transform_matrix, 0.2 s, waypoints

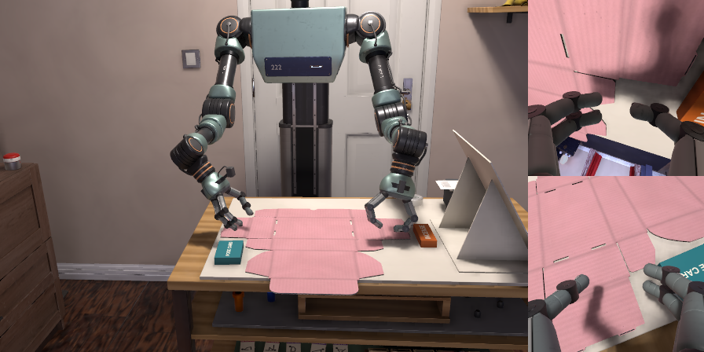R 627 -92 60, 11 66 -75, 98 -20 -3, 66, tips 0 -42 142, 12 41 142, -12 41 142. L 629 291 47, 33 -22 -92, -9 96 -26, 30, tips 0 24 129, 12 -23 131, -12 -23 131. Base. Camera 1827 218 592, -93 -19 -32, -19 98 -3
right matrix: 0.175 0.978 0.111 0.627 0.725 -0.205 0.657 -0.092 0.666 -0.034 -0.745 0.060; gripper: 0.066; thumb: 0.000 -0.042 0.142; index: 0.012 0.041 0.142; middle: -0.012 0.041 0.142
left matrix: -0.940 -0.091 0.330 0.629 -0.169 0.962 -0.215 0.291 -0.298 -0.258 -0.919 0.047; gripper: 0.030; thumb: 0.000 0.024 0.129; index: 0.012 -0.023 0.131; middle: -0.012 -0.023 0.131
base: 0.000 0.000 0.000

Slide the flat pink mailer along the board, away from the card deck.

right matrix: 0.185 0.976 0.114 0.627 0.723 -0.214 0.657 -0.091 0.665 -0.039 -0.745 0.036; gripper: 0.065; thumb: 0.000 -0.041 0.141
left matrix: -0.939 -0.091 0.331 0.629 -0.169 0.962 -0.215 0.291 -0.299 -0.258 -0.919 0.023; thumb: 0.000 0.025 0.130
